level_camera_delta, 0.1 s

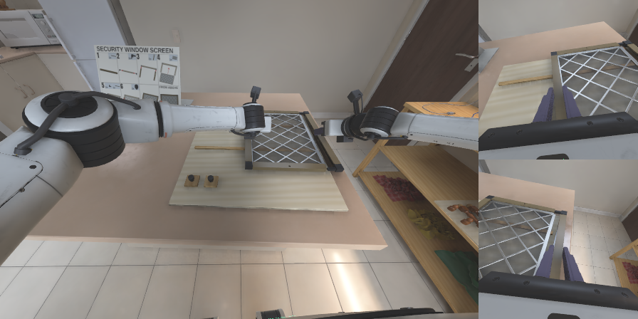R 329 376 533, -3 64 76, 100 0 4, 23. L 35 369 539, 2 64 77, 100 0 -3, 23. Base. Head -5 45. Camera 1315, 0 71 71, 100 0 0

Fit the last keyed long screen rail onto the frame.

R497498500500500500477 L500499500500500500477 B500500500 E501500
